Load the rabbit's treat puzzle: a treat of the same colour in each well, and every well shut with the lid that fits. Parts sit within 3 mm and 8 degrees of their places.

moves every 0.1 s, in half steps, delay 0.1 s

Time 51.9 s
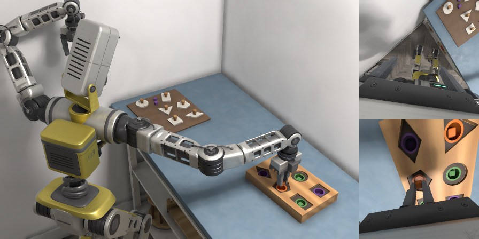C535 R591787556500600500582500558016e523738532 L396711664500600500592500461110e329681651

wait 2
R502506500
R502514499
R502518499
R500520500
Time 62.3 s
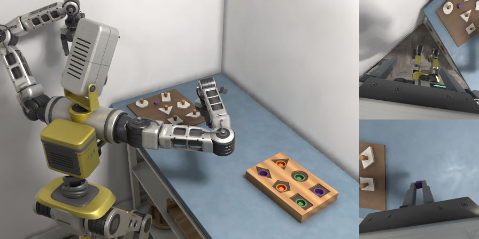C535 R532780635510599514578501437016e535740560 L396711664500600500592500461110e329681652

R565500415500514500500e474498421
R565500415498512500500e471500429
R567500416498514500500e468498432
R567500416500514498500e468498440
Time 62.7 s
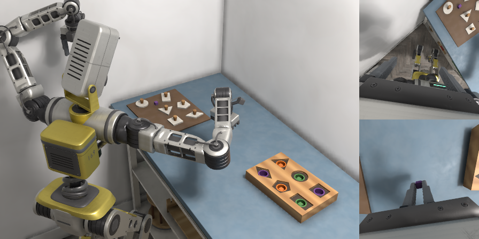C535 R548780614512599512570501429016e527739538 L396711664500600500592500461110e329682652

R567500416500514498500e468500449
R565500415500514500500e470502455
R565502415498512500500
R567502416498512500500
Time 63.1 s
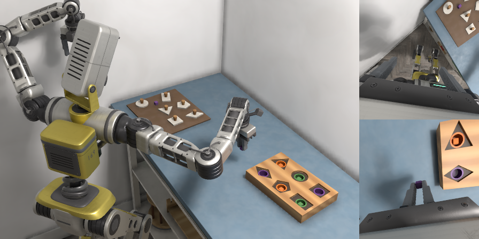C535 R563780595513598511563501422016e520739527 L396711664500600500592500461110e329682652

R564504417500510500500
R558510426500508498500
R549516436
R534520457
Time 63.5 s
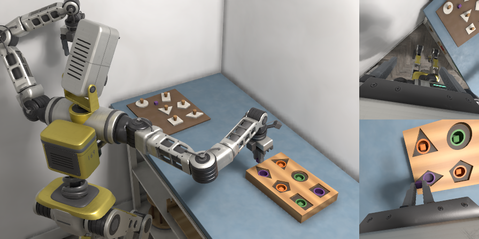C535 R574781580514598511558501418016e517738524 L396711664500600500592500461110e329682652

R518522480
R506522493
R500520498e499508498
R500512500
